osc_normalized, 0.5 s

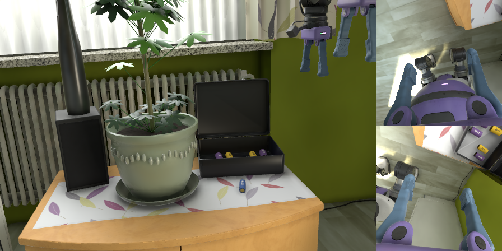R 299 -393 358, 0 0 -100, 5 -100 0, 91. L 371 -62 433, 0 0 -100, 0 -100 0, 100. Camera 777 602 505, -9 -96 -27, -99 11 -6

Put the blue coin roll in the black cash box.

[0.294, 0.011, -0.631, -0.034, -0.021, 0.539, -0.60, 0.000, 0.000, 0.000, 0.000, 0.000, 0.000, -1.00]
